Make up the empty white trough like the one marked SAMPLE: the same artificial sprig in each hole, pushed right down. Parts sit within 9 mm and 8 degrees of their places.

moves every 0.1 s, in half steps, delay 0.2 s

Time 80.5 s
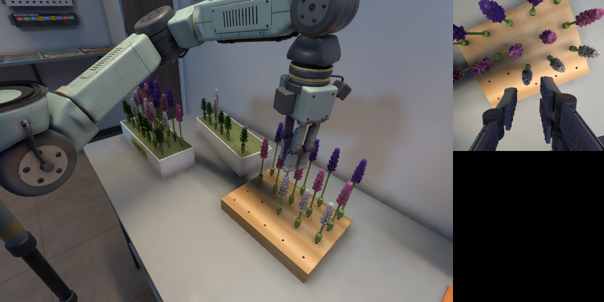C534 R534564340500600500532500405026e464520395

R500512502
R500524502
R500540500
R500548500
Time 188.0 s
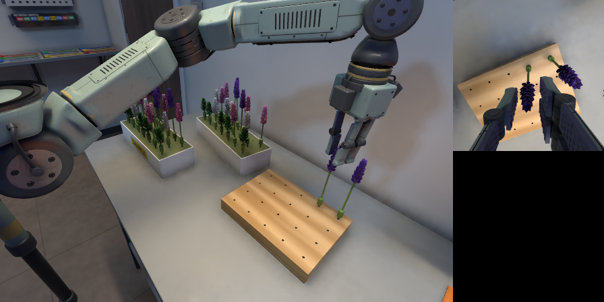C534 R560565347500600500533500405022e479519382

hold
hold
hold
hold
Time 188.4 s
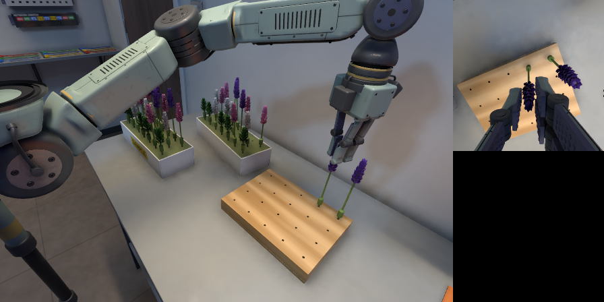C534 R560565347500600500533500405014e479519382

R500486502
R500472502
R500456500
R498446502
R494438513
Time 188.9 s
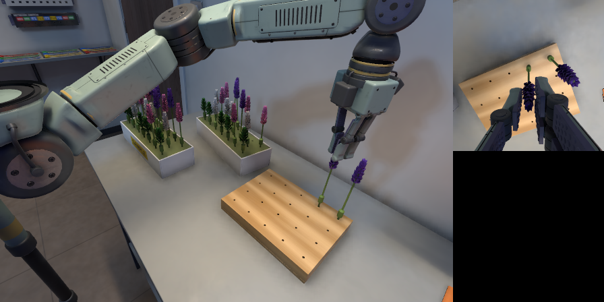C534 R560562347500600500533500405014e479518382

R489436532
R480446558
R470458584
R462476600
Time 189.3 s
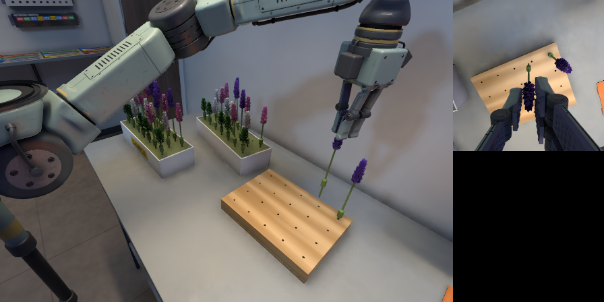C534 R559550350500600500532500405014e477513380

R461486606
R460496606
R461500606
R461502604500500500500
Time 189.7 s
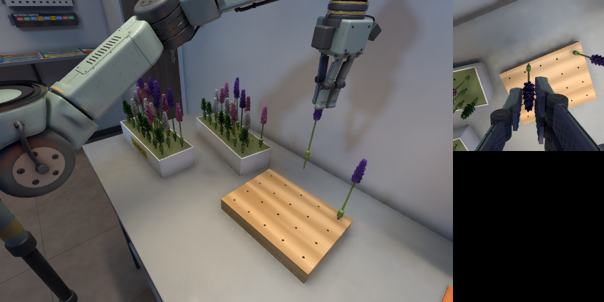C534 R552544369500600500533500405014e468511387

R459504604
R458506607
R458506607
R457506603
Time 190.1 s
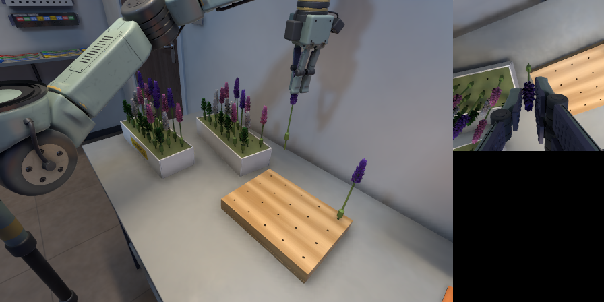C534 R543544390500600500533500405014e458513395

R455506603
R451506604
R450506600
R450506598
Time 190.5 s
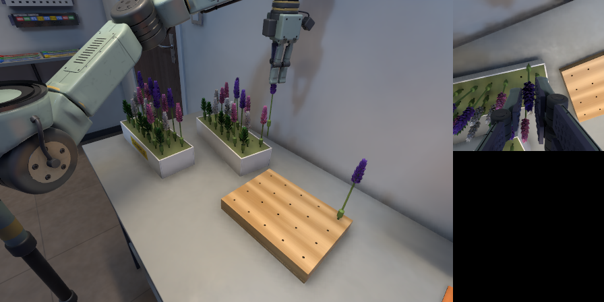C534 R534545412500600500533500405014e450515400

R446504599
R441502595
R437500592
R427496584
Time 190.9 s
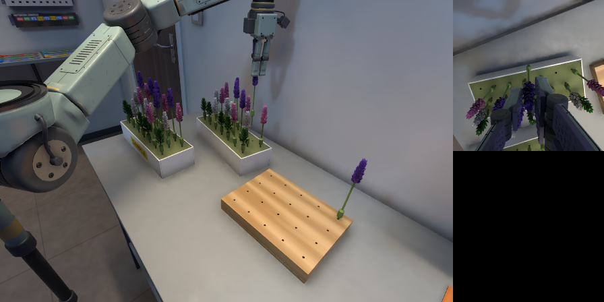C534 R523546433500600499533499405014e444517404

R421492572
R420486552
R429484533
R448488517
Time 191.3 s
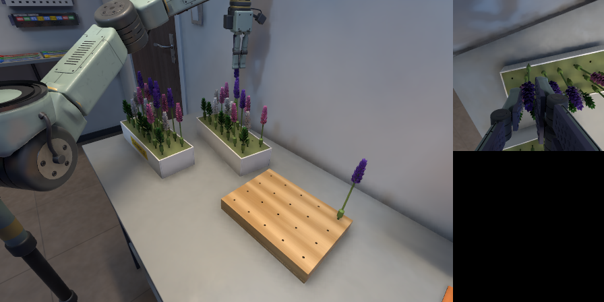C534 R508546450500600500533500405014e437518406

R467492510
R484496503
hold
hold
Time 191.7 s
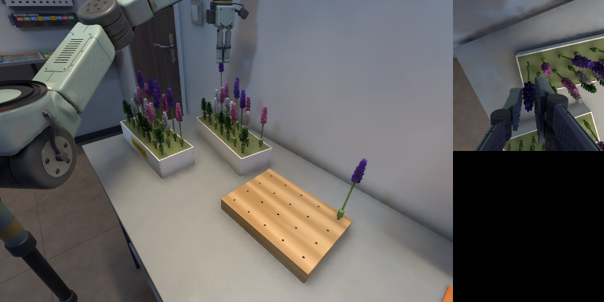C534 R497543455500600500533500405014e428516407

hold
R502518502
R504532501
R502536502
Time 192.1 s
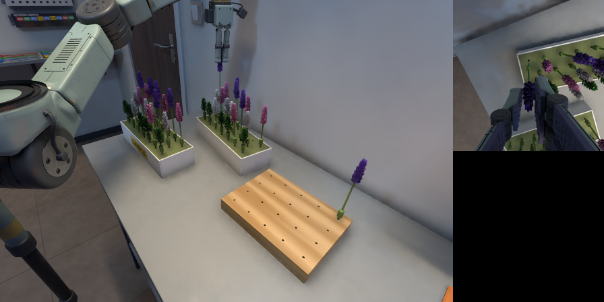C534 R496543455500600500533500405014e428516407

R500528500
R500524498
R502520500
R500514500
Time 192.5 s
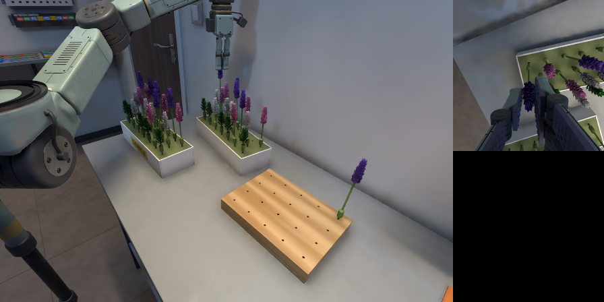C534 R496550455500600500533500405014e426519408

hold
hold
hold
R502512500
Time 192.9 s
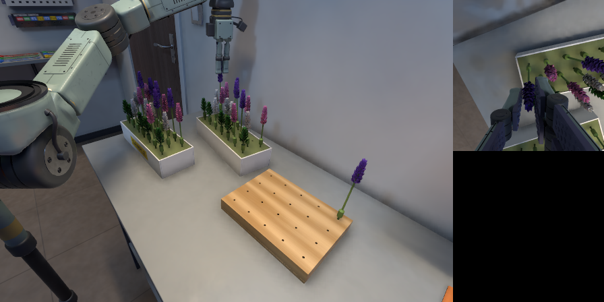C534 R496552455500600500533500405014e424520409

R500524500
R500528500
R500520500
R500510500
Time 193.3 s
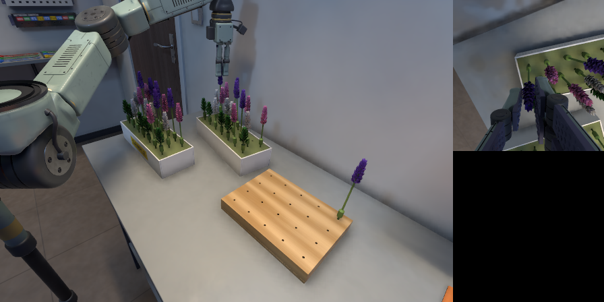C534 R496555455500600500533500405014e424521410

R500504500
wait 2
R500504500500500500510
R500504500500500500509
hold
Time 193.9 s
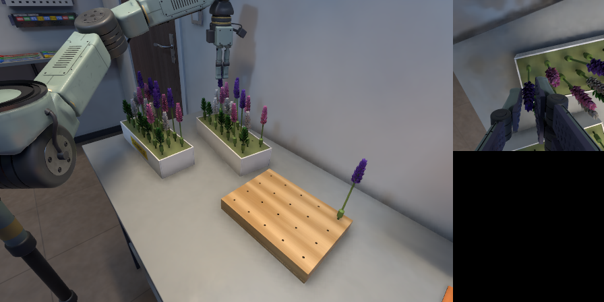C534 R496557455500600500533500405014e423522410

hold
R500492500
R500480500
R500464500
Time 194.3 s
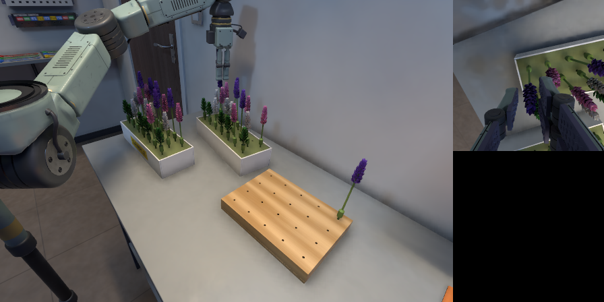C534 R496557455500600500533500405023e422523410

R500452500
R505446495
R509450484
R520462464
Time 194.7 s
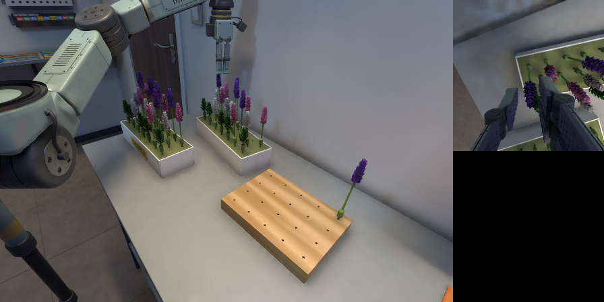C534 R496552455500600500533500405023e425520409

R533478442
R544492423500500500503
R552500412500500500503
R555504405
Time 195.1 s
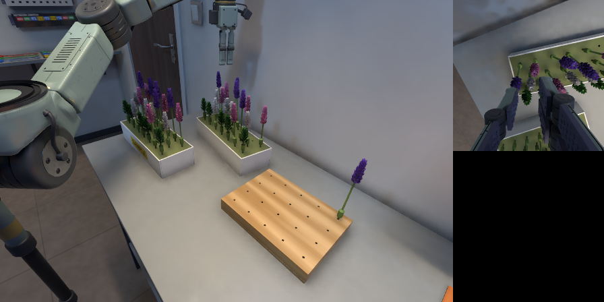C534 R500543448500600500533500405023e428516406

R558508403
R557508405
R557508407
R557508405
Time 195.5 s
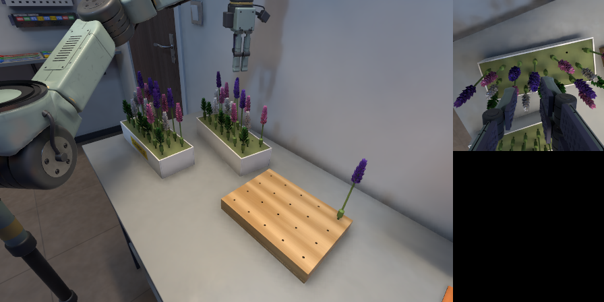C534 R512543429500600501533501405026e430514405

R558508403
R557508407
R557508407
R557510405
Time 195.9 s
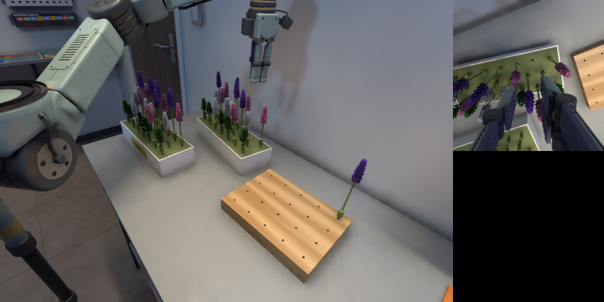C534 R524545410500600501533501405026e438513403

R559510405
R557510405
R557508405e566512472
R558508403e574522471
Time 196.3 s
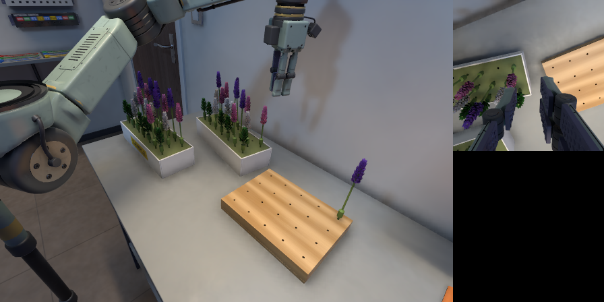C534 R536547390500600500533500406026e450512398

R559510407e573518465
R557510407
R557508407
R558508403
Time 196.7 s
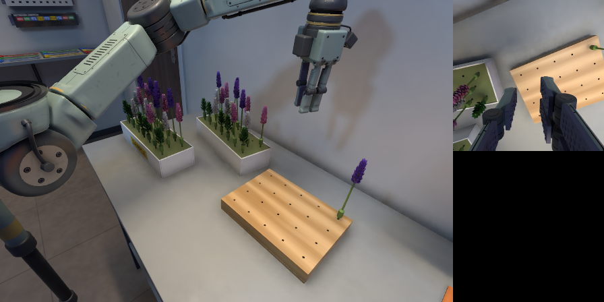C534 R548549371500600500533500405026e464514392

R557510405
R552510412
R546508425
R536506441
